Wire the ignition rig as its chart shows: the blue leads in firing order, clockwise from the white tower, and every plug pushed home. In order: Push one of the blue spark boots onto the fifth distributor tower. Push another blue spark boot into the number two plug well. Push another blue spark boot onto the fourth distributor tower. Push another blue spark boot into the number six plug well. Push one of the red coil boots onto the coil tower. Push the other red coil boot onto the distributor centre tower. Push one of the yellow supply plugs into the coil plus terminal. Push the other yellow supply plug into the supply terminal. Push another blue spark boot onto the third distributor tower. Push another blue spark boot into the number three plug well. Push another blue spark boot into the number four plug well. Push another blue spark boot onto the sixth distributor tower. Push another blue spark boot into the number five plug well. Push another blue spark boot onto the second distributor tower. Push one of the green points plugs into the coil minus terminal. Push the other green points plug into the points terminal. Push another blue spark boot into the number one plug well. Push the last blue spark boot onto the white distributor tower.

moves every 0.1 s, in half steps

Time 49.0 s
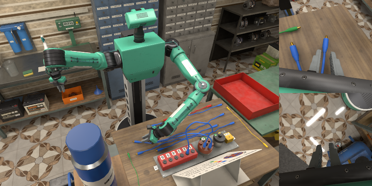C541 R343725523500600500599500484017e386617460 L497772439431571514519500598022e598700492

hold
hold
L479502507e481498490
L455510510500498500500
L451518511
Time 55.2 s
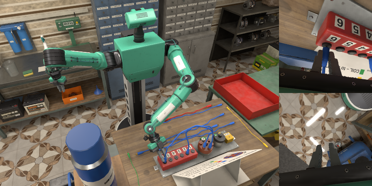C541 R342725523500600500599500484017e386617460 L531760395542570442581500559015e572678478

L502522502
hold
L502516502
hold
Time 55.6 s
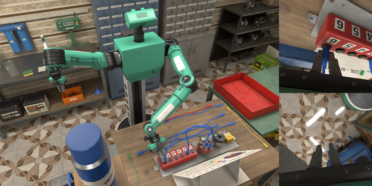C541 R342725523500600500599500484017e386617460 L531761395542570442581500559015e571679478

hold
L501506504
L499500504502502502510
L497498507502500502507
L499492506
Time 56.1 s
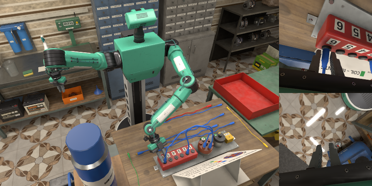C541 R343725523500600501599500484017e386617460 L531762395542571443581500559022e572679478

L494482512
L490474519
L482456529
L478438538e508456498
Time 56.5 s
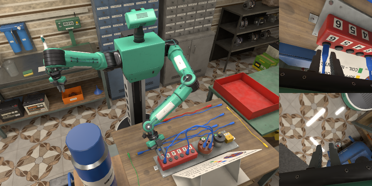C541 R342725523500600500599500484017e386617460 L529758397542571443581500559022e573675478

L484416530e512440499
Re502498500 L496398517500502500500e517434502
L505384513500504500500e526430506
L508374517500508498500e534420513
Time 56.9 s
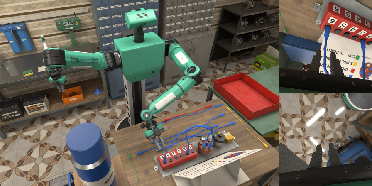C541 R342725523500600500599500484017e386616461 L526736402540571442582500557022e578661478

L512374524502514498500e541418519
L515376529503522495510e549416528
L521382536503534493500e564418539
L524386544500544492500e579422552
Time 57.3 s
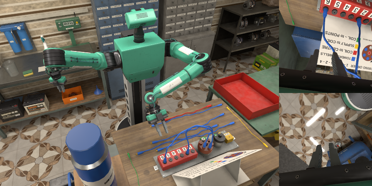C541 R342725523500600500599500484017e386617461 L529711408533570437590497543032e589643484

L526400550500550492500e585434559
L526418551500554490500e589446566
L527432553498556490500e588458570
L525442556496558491500e590468578
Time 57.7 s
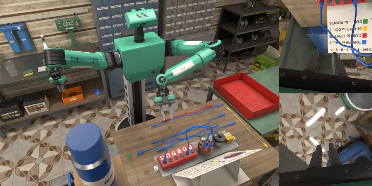C541 R343725523500600500599500484017e386616461 L534692419511568428599490506032e608630498

L526450560496558491500
L526460562494556491500
L527468564492556492500
L526476568492556492500
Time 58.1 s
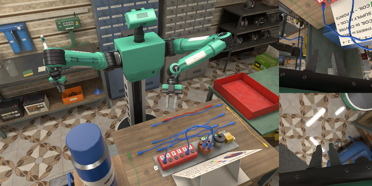C541 R342725523500600500599500484017e386617461 L538684430488565425594484471032e626628517

L524486570492556494500e570510593
L524494570491558496500e563512594
L525504572491558496500
L523512573491556496500
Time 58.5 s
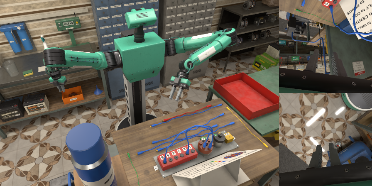C541 R342725523500600500599500484017e386616461 L544682446458562433570475433032e640630537

L520518569489554498500
L517524566490550500500e545574562
L517532564490550502500e547620553
L517542566490552500500e540630548
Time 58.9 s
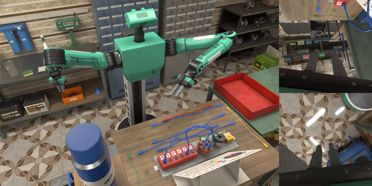C541 R342725523500600500599500484017e386617461 L547687460436558449541469414032e650645551

L518554570490556502500e527612545
L514564571488558503500e514588536
L510578572489556505500
L508594572491552506500
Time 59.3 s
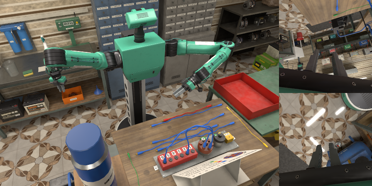C541 R343725523500600500599500484017e386617460 L550701474419553474505462408032e654666560

L507608568493542506500
L506614562493534504500e496554511
L503616551495522503500e495546507
L502620543498514502500e495546505
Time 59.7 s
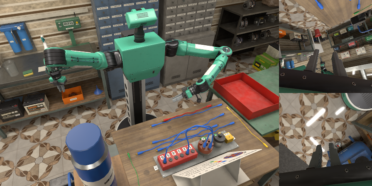C541 R343725523500600500599500484017e386617461 L552724487413549493483458411032e653678563

L500624535498508500500e492550500
L498622527e491548496
L496614517e488552491
L497604513e487548487
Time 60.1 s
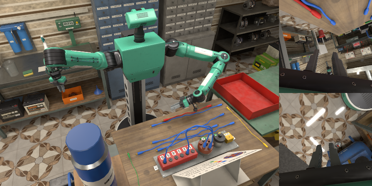C541 R343725523500600500599500484017e386617461 L551750492413549496480457412032e651689563

L497586507e487542487
L499570504e487534487
L498546502
hold
